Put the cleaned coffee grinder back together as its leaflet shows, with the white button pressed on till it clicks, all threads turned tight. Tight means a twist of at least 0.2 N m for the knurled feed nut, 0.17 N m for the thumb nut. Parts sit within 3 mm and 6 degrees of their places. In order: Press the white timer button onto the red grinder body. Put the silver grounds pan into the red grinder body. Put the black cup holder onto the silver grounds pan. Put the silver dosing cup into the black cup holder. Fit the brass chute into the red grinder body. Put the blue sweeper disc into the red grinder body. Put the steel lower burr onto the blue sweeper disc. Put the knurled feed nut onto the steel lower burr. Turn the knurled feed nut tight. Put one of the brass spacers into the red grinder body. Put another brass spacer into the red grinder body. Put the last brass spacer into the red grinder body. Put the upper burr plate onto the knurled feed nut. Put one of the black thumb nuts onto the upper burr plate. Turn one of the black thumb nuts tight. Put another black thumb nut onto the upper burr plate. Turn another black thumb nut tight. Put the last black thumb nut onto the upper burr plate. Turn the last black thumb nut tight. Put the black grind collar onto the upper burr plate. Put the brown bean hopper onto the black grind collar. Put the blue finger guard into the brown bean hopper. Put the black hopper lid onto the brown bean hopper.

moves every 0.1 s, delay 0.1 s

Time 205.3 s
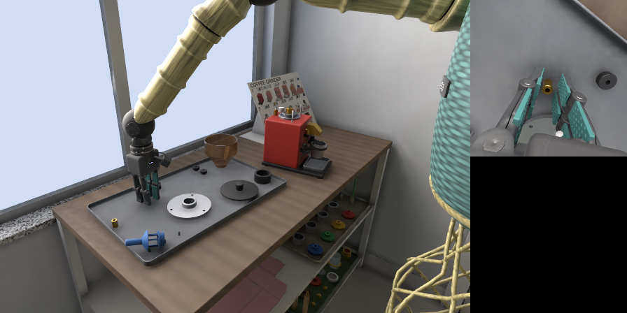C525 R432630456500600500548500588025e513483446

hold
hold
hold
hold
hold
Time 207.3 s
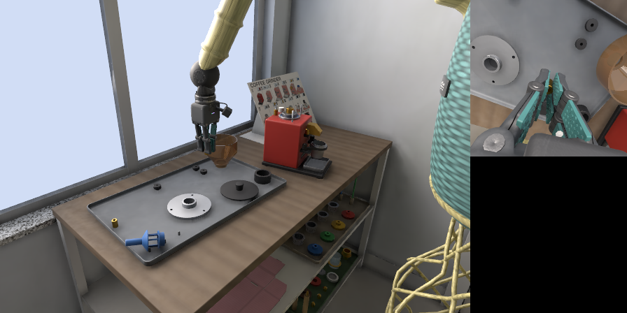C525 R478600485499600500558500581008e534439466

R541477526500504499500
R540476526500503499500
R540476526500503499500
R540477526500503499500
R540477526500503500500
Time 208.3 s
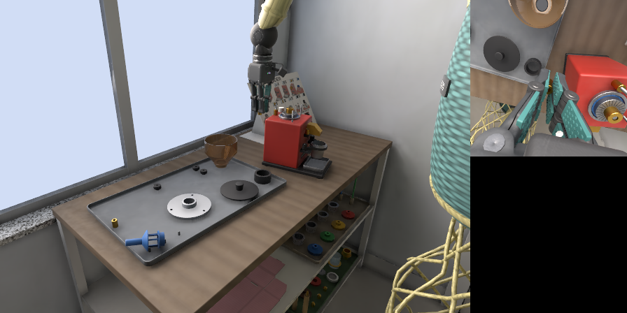C525 R522574514499600500568501574008e570411484

R541480527500504499500
R542484527500504499500
R543489528500503500500
R543494529500503500500e535495516
R544501529500504499500e531500517
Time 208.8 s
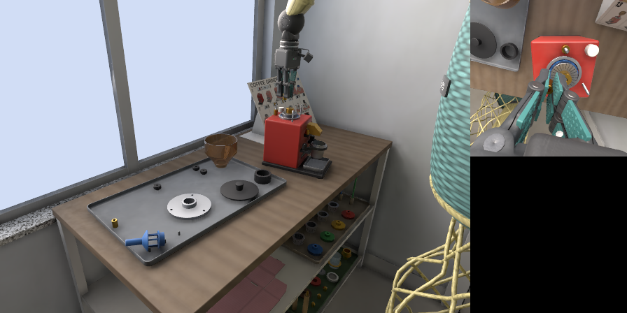C525 R546565530499600499572501569008e591403492

R541506527501503499500e525503517
R529511519e513507515
R516514511
R506510504
hold
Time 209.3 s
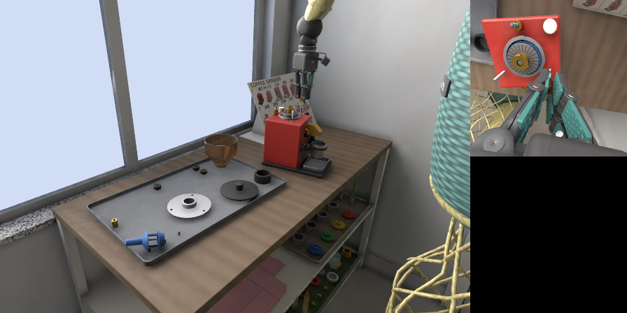C525 R562570541500600500574501567008e603406501

R500499499500501500500
hold
R500500500500500500500
R500502500
R500504499
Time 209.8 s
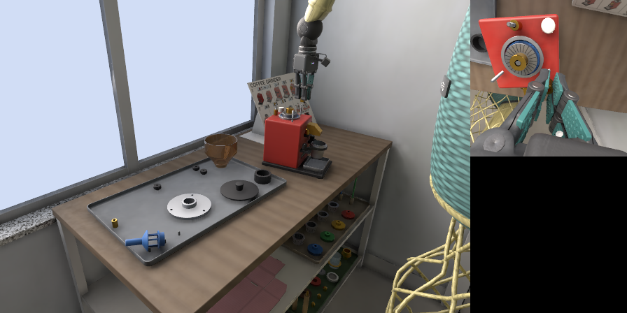C525 R562571541500600500575500566008e602406501

R500505499
R500505499
R500504499
R500504499
R500505499
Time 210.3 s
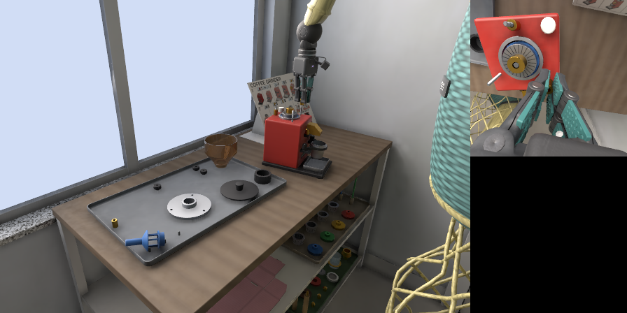C525 R562573541500600500575500566008e601408502

R499505499
R499505500
R500504500
R500504499
R500504499
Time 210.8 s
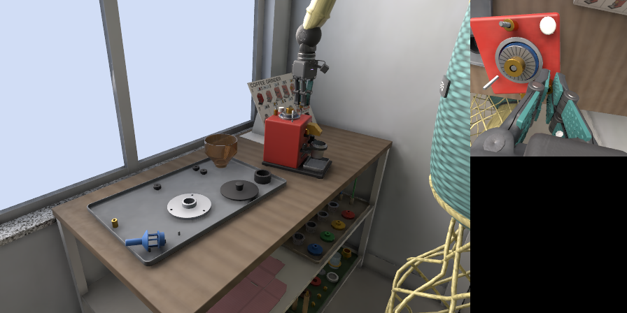C525 R562576541500600500575500566008e599410504

R500505499
R500505499
R500505499
R500504499
R500504500
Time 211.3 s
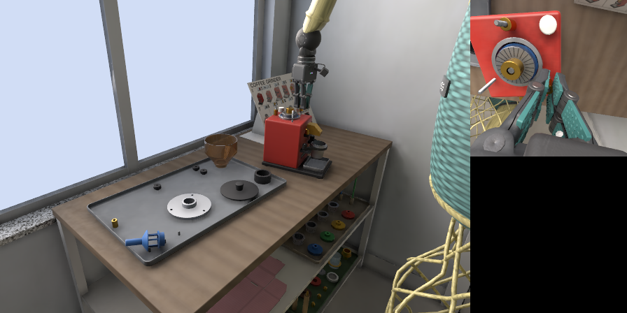C525 R562579541500600500575500566008e598412505

R500504500
R500505499
R499505499
R500504500
R500504500
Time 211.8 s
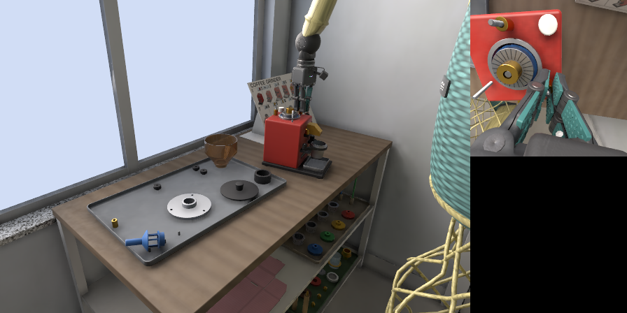C525 R562582541500600500575500566008e596414506

R500505499
R500505499
hold
R500500500
hold
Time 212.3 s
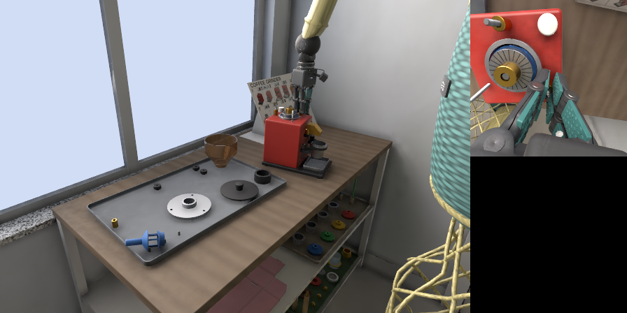C525 R562584541500600500575500566008e595415507

hold
hold
hold
hold
R500500499500500500511
hold
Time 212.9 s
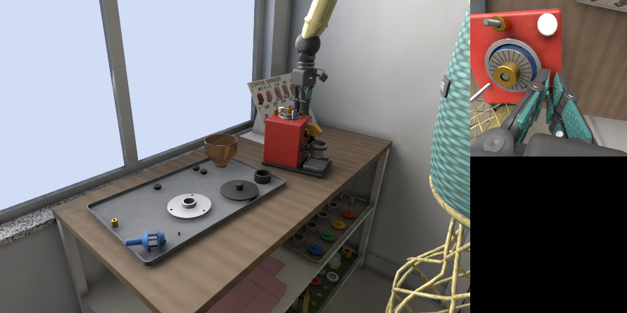C525 R562584541500600500575500566009e596415507

hold
hold
R500492500
R500481500
R494472494
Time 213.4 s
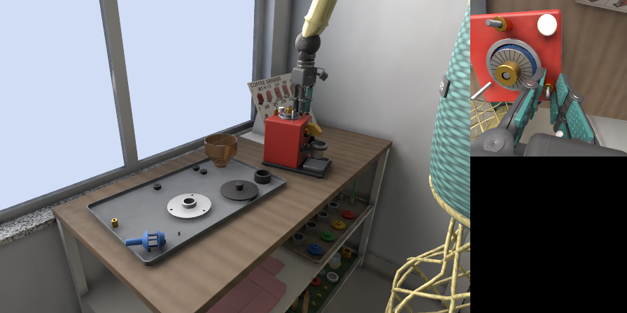C525 R562581541500600500575500566019e596414507

R483468485
R472472477500499500500
R463481472500498500500
R459490470500497499500
R459495469500497500500
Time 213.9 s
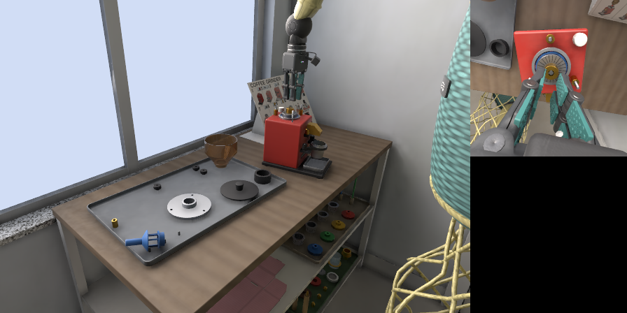C525 R551568532499600500574500568019e594404495

R459499468500497500500
R459503468500497500500
R459508469500497501500
R459513469499497501500
R460516470499497500503
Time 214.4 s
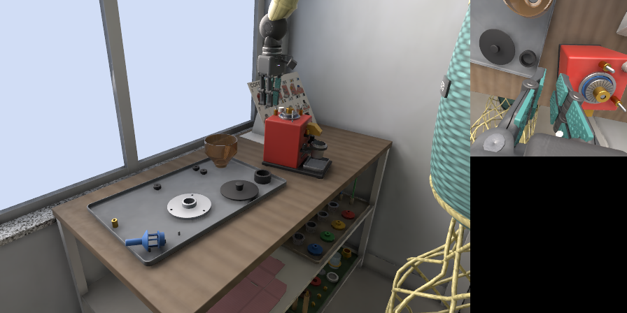C525 R526570513500600501569500572019e576405483

R461517471500498500500
R461517470500498501500
R461517469500497501500
R461517470500497501500
R461518470500497501500
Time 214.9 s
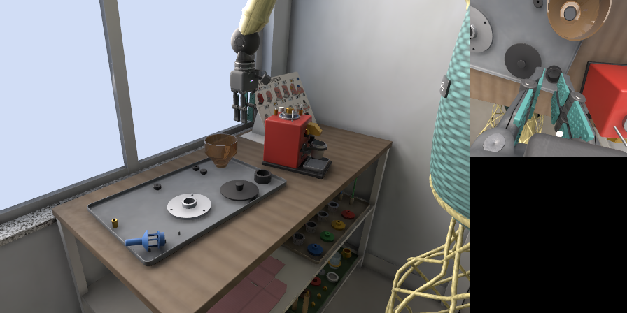C525 R504580496500600500565500576022e557414473

R461518470500497501500
R461518471e474522485
R461517470500498500500
R461517471500497500500
R460517471500497501500
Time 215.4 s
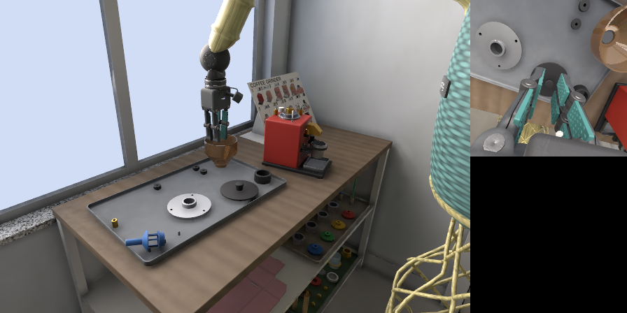C525 R482590479501600500562499579022e541426462

R461518470500497501500
R461518470500497501503
R461518470500497501500
R461517470
R461517471500498501500
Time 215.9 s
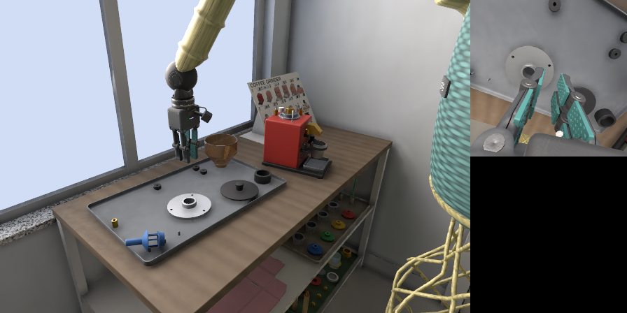C525 R462599464500600500558500582022e528441451

R461518471500497501500
R461518470500497500500
R461518470500497500500
R461518470500497501500
R461518470500497501500e487538489
